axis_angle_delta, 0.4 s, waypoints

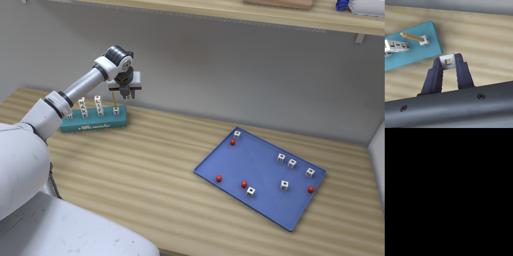R 866 256 176, 36 18 -92, 44 -90 0, 21. Base. Camera 91 -289 867, 69 26 -68, 36 -93 2

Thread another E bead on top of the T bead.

position: 2.0 7.6 1.1; rotation: 0.08 -0.11 0.99 4.5; gripper: 0.0
